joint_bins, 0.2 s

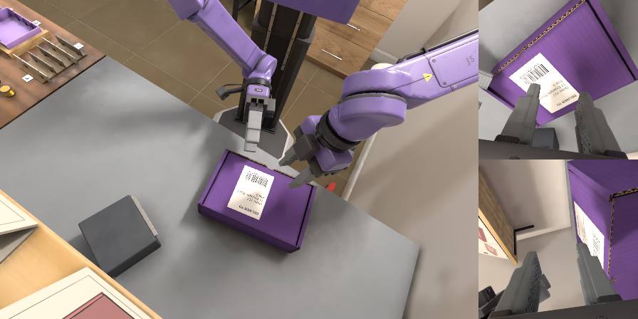R joints 96 0 42 112 -142 -114 88, 490 34 133, 97 21 -14, -14 1 -99, 40. L joints 110 40 61 98 -58 -67 17, 550 132 172, 15 -21 -97, 80 60 0, 40. Torso joints 784. Base. Camera 802 47 618, -47 -5 -88, -31 94 12

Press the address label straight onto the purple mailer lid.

128 128 128 128 128 128 128 109 128 128 128 128 128 128 127 108 128 128 128 128
